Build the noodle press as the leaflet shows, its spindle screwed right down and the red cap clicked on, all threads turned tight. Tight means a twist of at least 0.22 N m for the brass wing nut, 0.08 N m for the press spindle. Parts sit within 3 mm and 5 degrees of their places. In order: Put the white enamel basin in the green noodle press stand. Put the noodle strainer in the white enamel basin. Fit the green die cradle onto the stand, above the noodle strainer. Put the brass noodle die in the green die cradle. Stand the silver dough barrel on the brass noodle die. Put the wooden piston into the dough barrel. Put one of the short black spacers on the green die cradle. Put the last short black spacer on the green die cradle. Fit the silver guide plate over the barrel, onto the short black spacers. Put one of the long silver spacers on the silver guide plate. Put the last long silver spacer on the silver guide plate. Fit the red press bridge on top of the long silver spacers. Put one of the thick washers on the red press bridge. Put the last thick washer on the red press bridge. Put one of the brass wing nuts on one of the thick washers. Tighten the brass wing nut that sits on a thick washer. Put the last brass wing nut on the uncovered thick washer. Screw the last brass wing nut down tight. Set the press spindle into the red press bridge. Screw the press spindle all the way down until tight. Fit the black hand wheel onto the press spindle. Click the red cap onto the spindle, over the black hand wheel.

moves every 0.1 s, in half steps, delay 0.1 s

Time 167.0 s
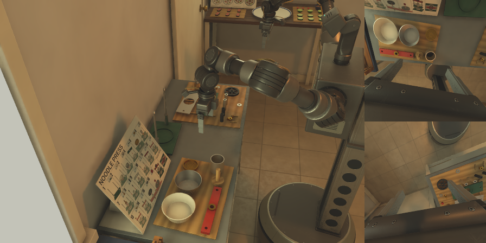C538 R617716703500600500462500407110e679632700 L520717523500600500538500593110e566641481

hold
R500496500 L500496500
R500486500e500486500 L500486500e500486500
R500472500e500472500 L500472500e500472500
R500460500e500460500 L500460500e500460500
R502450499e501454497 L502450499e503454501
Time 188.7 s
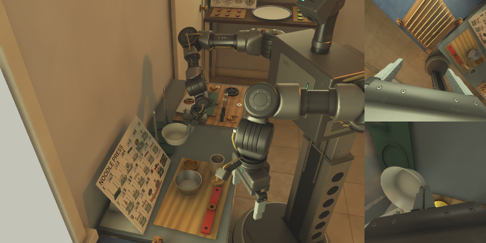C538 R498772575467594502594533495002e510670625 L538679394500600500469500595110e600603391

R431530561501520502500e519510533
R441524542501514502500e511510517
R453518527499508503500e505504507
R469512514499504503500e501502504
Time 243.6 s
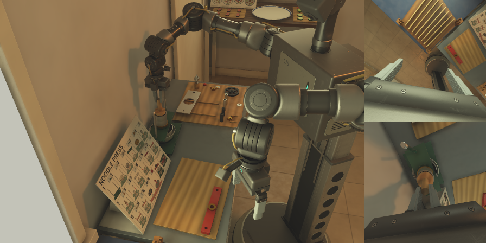C538 R467735591500600500593500464019e512644627 L538679394500600500469500595110e600602391

R500508500
hold
R500500500
hold
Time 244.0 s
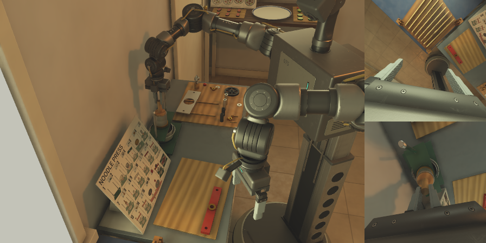C538 R467736591500600500593500464019e511645626 L538679394500600500469500595110e600602391

hold
R500520500
R500542500
R500564500e493528494
R500570500
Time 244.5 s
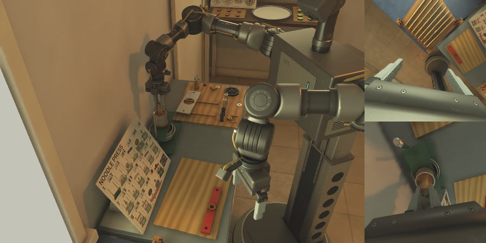C538 R467744591500600500593500464019e510649626 L538679394500600500469500595110e600602391

R500560500
R500542500
R500520500
hold
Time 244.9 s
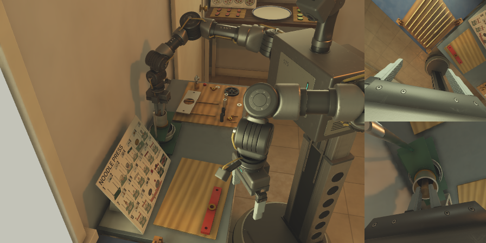C538 R467752591500600500593500464019e509653624 L538679394500600500469500595110e600603391

hold
hold
R498502501500500500500
hold
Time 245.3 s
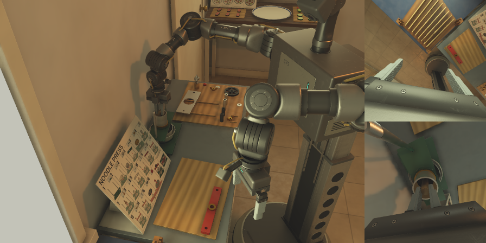C538 R467752591500600500593500464019e509653624 L538679394500600500469500595110e600603391

hold
hold
R500500500
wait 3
R500500500500500500510
R500500500500500500509
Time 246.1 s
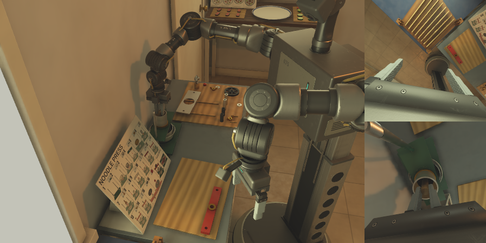C538 R467752591500600500593500464019e509653624 L538679394500600500469500595110e600603391

hold
hold
R500496500
R503482501
R503466501
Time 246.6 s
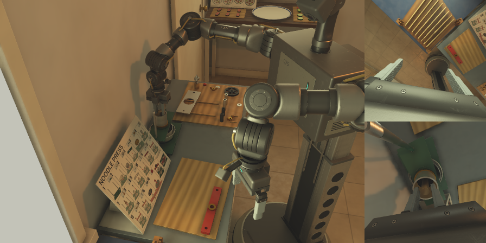C538 R467752591500600500593500464029e509653624 L538679394500600500469500595110e600603391

R508454505
R518452512
R535462525
R552482535504498499500
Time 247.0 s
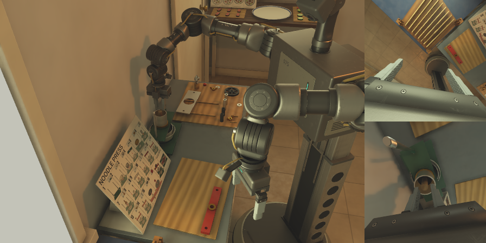C538 R469743593500600500593500464028e513648630 L538679394500600500469500595110e600603391

R569506546507494497500
R582528550509492496503e532506550
R591544553513490495500
R594548549515488494500
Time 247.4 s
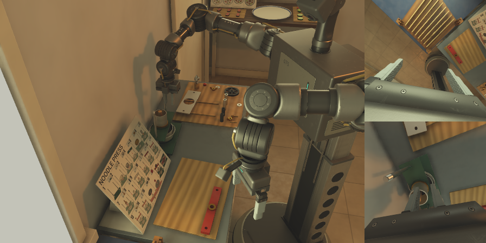C538 R481744601501600504595500467028e518649638 L538679394500600500469500595110e600603391

R595546547517486493500
R596546544519486495500
R598546542519486495500e506520510
R598544537518486495500
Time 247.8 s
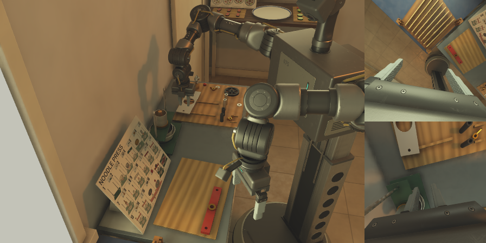C538 R503755611504598518597500477031e522654644 L538679394500600500469500595110e600602391

R599542534518486495500
R601542534518486497503
R601540529518486497500e484538481
R603542527518486497500e473544463
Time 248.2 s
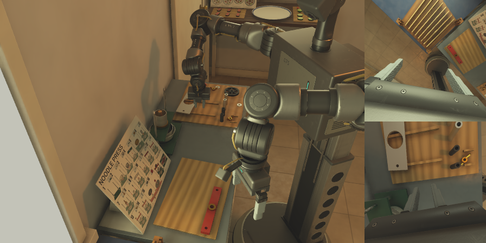C538 R520762617504596529599500486031e522659644 L538679394500600500469500595110e600602390

R596538521516488498500
R590536517514488499500
R575532512513490499500
R559526507508494499500
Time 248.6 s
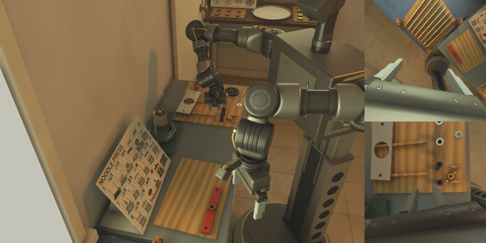C538 R540770622502592540600500495034e517669636 L538679394500600500469500595110e600603391

R538518504
R522512502502500499500
R511506500
R504502500
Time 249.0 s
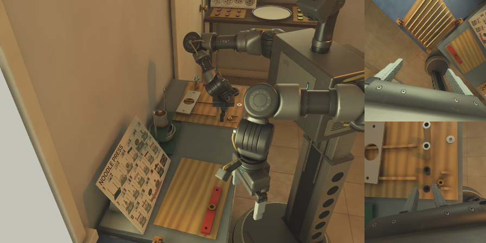C538 R549775623501590544600500498034e514678629 L538679394500600500469500595110e600603391

hold
hold
hold
R498516501
R496530500
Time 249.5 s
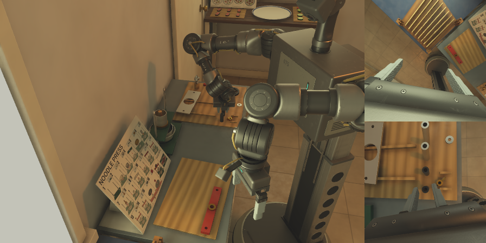C538 R549775623501590544600500498034e514679629 L538679394500600500469500595110e600603391

R496538501
R497534499500498500500
R500522500
hold
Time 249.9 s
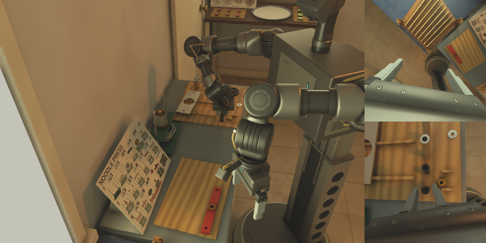C538 R548782623501590544600500498034e515683629 L538679394500600500469500595110e600603391

hold
hold
R500500500500500500467
hold
hold
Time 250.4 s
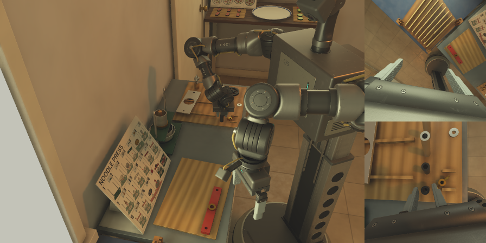C538 R548782623501590544600500499033e515683629 L538679394500600500469500595110e600603391

hold
hold
hold
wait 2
R502494499
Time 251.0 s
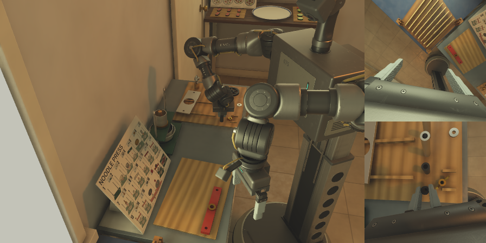C538 R548782623501590544600500499018e515683629 L538679394500600500469500595110e600603391

R502486499
R500472500
R498456501e491468499
R493444498e489458500
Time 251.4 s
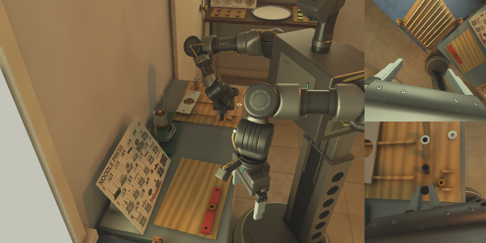C538 R548777623501590544600500499018e514680629 L538679394500600500469500595110e600603391

R483442494e489452498
R465452488e489448498
R445466480500496500500
R426480469500492500500
